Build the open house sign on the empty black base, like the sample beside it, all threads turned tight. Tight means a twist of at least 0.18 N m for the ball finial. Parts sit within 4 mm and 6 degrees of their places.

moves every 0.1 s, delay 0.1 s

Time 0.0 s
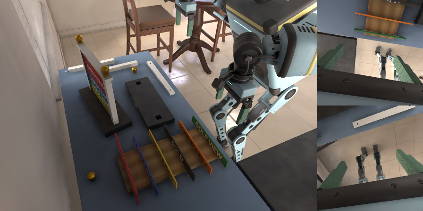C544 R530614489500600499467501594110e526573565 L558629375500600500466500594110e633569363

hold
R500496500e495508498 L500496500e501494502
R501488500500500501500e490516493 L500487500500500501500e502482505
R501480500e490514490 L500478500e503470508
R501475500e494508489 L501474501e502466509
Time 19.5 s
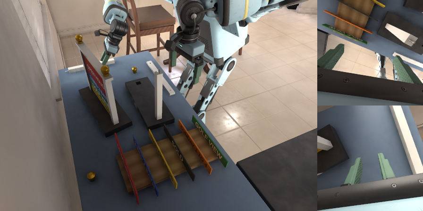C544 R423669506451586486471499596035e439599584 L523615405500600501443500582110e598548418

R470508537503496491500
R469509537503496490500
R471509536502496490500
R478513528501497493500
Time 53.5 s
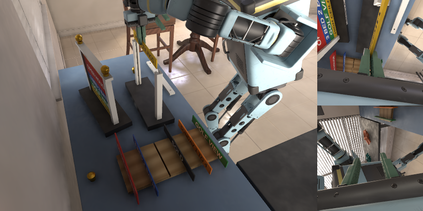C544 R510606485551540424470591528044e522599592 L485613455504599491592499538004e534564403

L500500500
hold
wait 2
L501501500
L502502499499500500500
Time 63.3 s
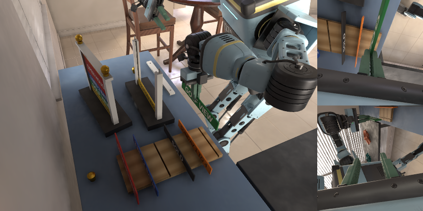C544 R510606485551540424470591528044e522599592 L536641406505599486593500538004e576581350

L478463523
L476466527
L475471531
L473475534e468481532
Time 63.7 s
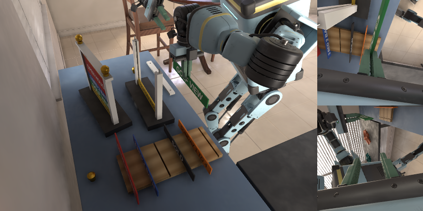C544 R510606485551540424470591528044e522599592 L526624416506599485593500538004e564571359

L472476536e470481534
L471477536e472483536
L470481534e473487538
L466484532e476489538
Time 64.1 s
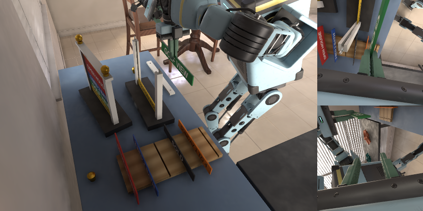C544 R510606485551540424470591528044e522599592 L514613432506599485593500538004e551563374

L463488530
L460492529500499500500
L460495527
L465500524
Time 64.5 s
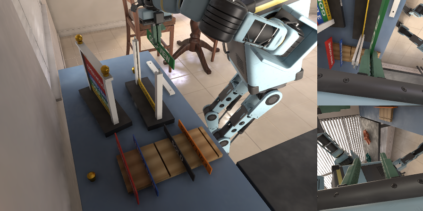C544 R510606485551540424470591528044e522599592 L498607446506599485592500538004e540560392

L475508516
L486516508
L494518502
L499515500
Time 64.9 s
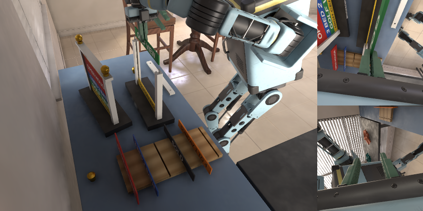C544 R510606486551540424470591528044e522599592 L487610454506599485592500538004e534563404

hold
L500502500
L500500500
hold
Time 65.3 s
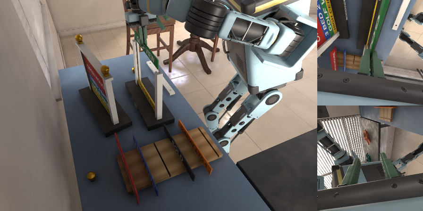C544 R510606485551540424470591528044e522599592 L486614454506599485592500538004e533565404

hold
L500500500
L500501500
L500502500500499501500
L500504500e501498499
L500506500
L500508501
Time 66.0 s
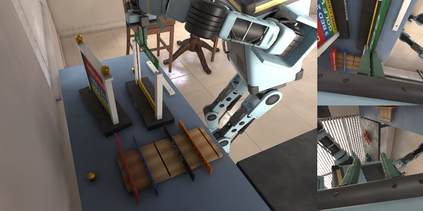C544 R510606485551540424470591528044e522599592 L486615454505599485592501539004e534565403

L500509500
L500506500
hold
hold
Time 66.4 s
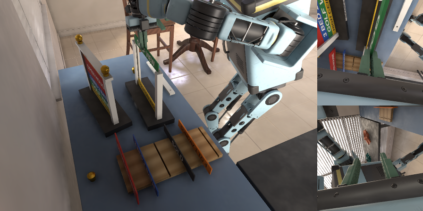C544 R510606485551540424470591528044e522599592 L486618454505599485592501539004e533567403

hold
L500508500
L500518500
L500530499
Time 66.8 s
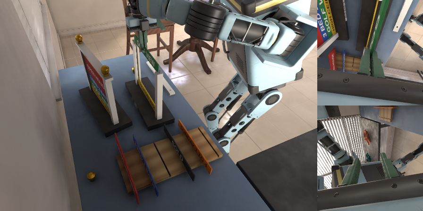C544 R510606485551540424470591528044e522599592 L486619454505599485592501539004e533567403

L500538500e496516497
L500542500e496517498
L501542500e496520498
L500542500e496520500
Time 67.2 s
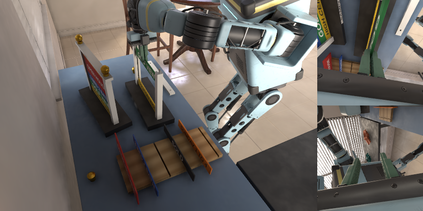C544 R510606485551540424470591528044e522599592 L486635454506599485592501539004e531575402

L500543500
L500543500
L500541500
L500537500
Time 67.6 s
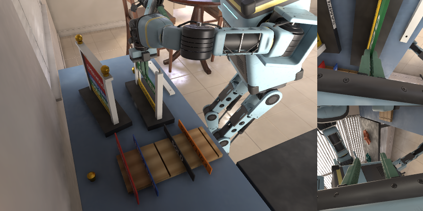C544 R510606485551540424470591528044e522599592 L486654454505599485592501539004e529584402

L500529500e498514504
L501518500
L501510500
L500505500
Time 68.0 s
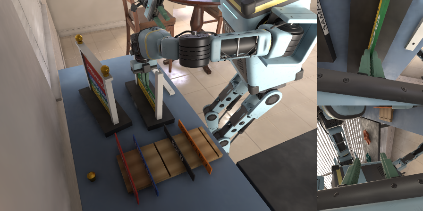C544 R510606485551540424470591528044e522599592 L486667454505599485592501539004e529591403

hold
hold
L500503500500500500529
hold
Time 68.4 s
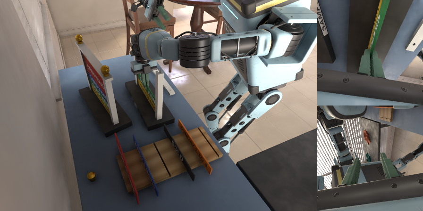C544 R510606485551540424470591528044e522599592 L486668454505599485592501539004e529592403

L500501500
hold
hold
hold
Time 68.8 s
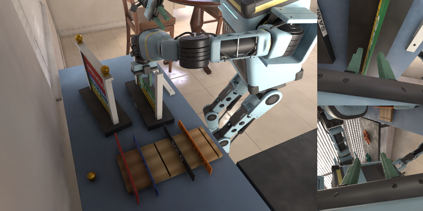C544 R510606485551540424470591528044e522599592 L486668454505599485592501539033e529592404

hold
hold
hold
L500490501
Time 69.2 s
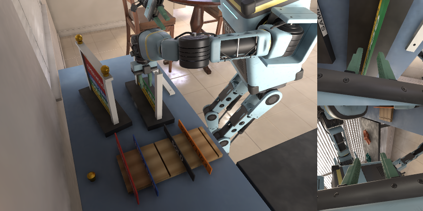C544 R510606485551540424470591528044e522599592 L486668454505599485592501539033e529592403

L500480500
L499470494499501500500
L499464485e505478489
L498462473e510476479
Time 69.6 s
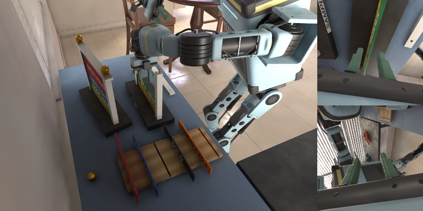C544 R510606485551540424470591528044e522599592 L486660453505599485592501538033e529588402

L498464463e513479473
L498466459
L498466459501500500500
L497466459
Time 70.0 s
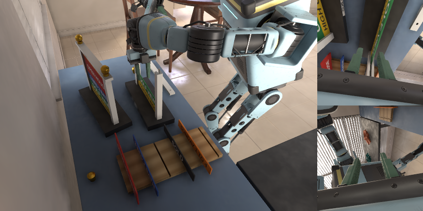C544 R510606485551540424470591528044e522599592 L485644439505599485592501538033e535579391

L498467458
L499471458e517488479
L501478456e518489479
L503495454
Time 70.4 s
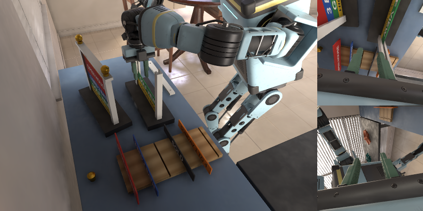C544 R510606485551540424470591528044e522599592 L484630420505599486593501538033e542573380

L505511453500500499500
L504525456
L501533459
L500536462e510516486
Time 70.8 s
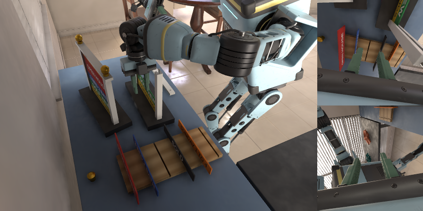C544 R510606485551540424470591528044e522599592 L486633400506599486593500538033e550576370

L501537462e511515487
L500537462e510515489
L500538461
L500538461
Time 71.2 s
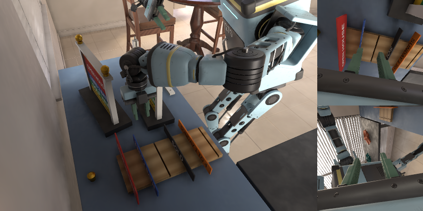C544 R510606485551540424470591528044e522599592 L485649383506599486592500538033e554583364

L501537463
L501534471
L500530481
L499518491
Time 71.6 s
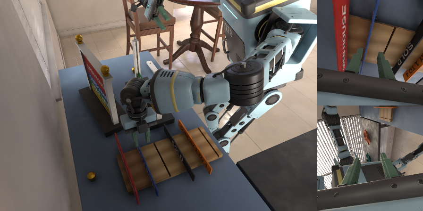C544 R510606485551540424470591528044e522599592 L485666368506599487592499538033e556592362

L500506498
L500500500
hold
L500501500
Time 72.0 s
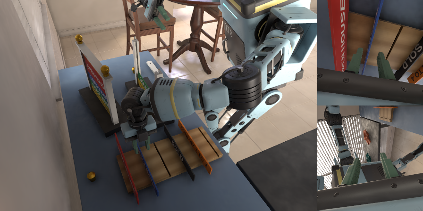C544 R510606485551540424470591528044e522599592 L485670366506599487592500538033e555594362

L500506500
L500512501
L500519501e495506504
L499524501e493508506
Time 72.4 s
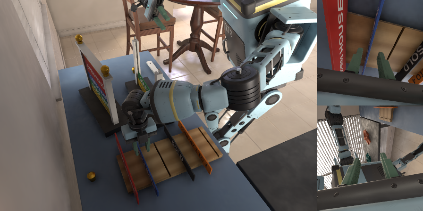C544 R510606485551540424470591528044e522599592 L485674366506599487592500538033e555596362

L499522500
L500515500
L500507500500499501500
L500502500
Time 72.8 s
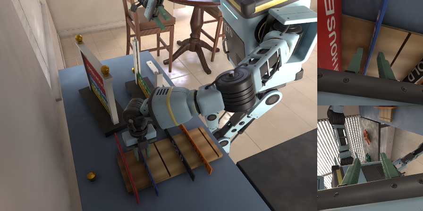C544 R510606485551540424470591528044e522599592 L485682366506599487592500538033e553599364

L500500500500500500500
L500500500500500500467
L500500500500500500500
hold
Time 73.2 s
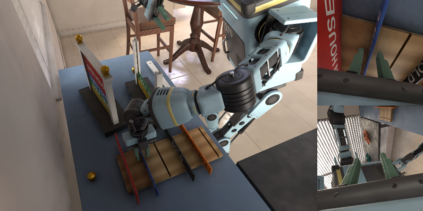C544 R510606485551540424470591528044e522599592 L485683366505599487592500539022e553599364

hold
hold
hold
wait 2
L499491501
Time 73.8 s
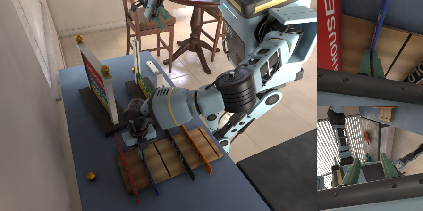C544 R510606485551540424470591528044e522599592 L485683366505599487592500539004e553599364

L498481503
L498470508
L500463513500501500500
L502458519e505477496
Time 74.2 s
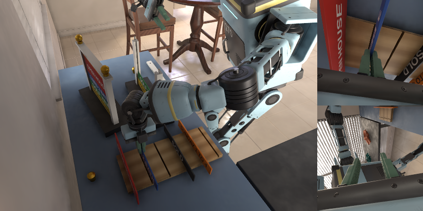C544 R510606485551540424470591528044e522599592 L484673368505599487592501539004e554596363

L505457525
L507458527
L507458528
L506458528
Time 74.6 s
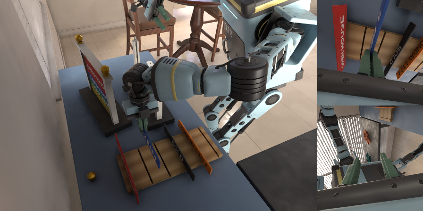C544 R510606485551540424470591528044e522599592 L487654379505599486593501538004e556587361

L506459528499500499500e499478505
L506458529
L506459529
L504463531
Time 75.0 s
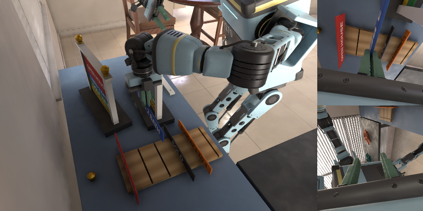C544 R510606485551540424470591528044e522599592 L490635391505599485593501538004e556578363

L502465534
L499470539e488482518
L495474543e484481524
L493476544
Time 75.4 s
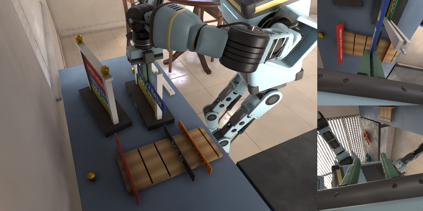C544 R510606485551540424470591528044e522599592 L491621407505599485593501538004e552570369

L493476545
L494479545
L495482546501500500500
L495485548e484489535
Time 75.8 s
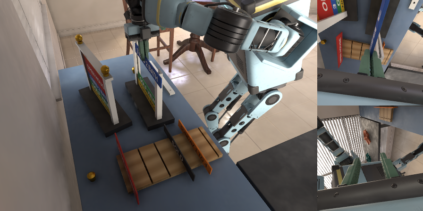C544 R510606485551540424470591528044e522599592 L488611427505599484593501538004e544564382

L495489548e485490537
L496493547500499500500e486494537
L496499542e487499534
L497507529e493501521
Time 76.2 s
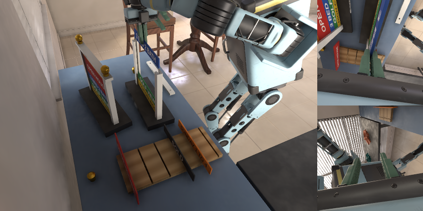C544 R510606485551540424470591528044e522599592 L487607448506599485592501539004e537561399

L499514515e495505508
L500518505e496509501
L500514501
L500507500
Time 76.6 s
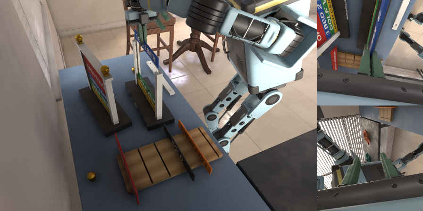C544 R510606485551540424470591528044e522599592 L486613454506599485592501539004e534563405

hold
hold
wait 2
L500501500501500500500
L500502500
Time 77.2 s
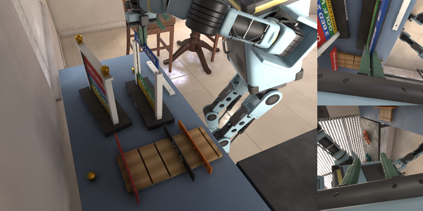C544 R510606485551540424470591528044e522599592 L486614454506599485592501539004e534564404

L500503500
L500506500
L500509500
L500508500
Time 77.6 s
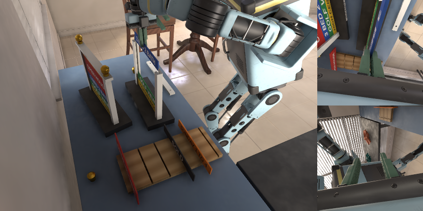C544 R510606485551540424470591528044e522599592 L486615454505599486592500539004e534565404

L500505500
hold
L500501500
hold
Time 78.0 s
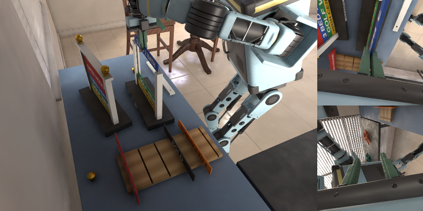C544 R510606485551540424470591528044e522599592 L486618454505599486592500539004e533566403

hold
L500508501
L500517501
L500529500
L500538499e496516497
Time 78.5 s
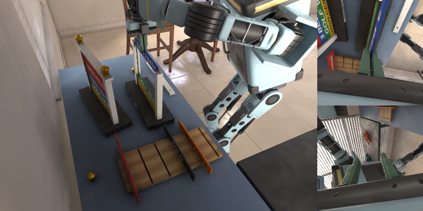C544 R510606485551540424470591528044e522599592 L486623454506599486592500539004e533568403

L500543500e496517498
L500542500e496518499
L501542500e495522500
L500540500e496520501
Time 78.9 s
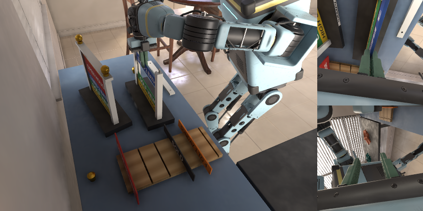C544 R510606485551540424470591528044e522599592 L486642454506599486592500539004e531576402

L501537500
L500529500
L500519500
L500510500
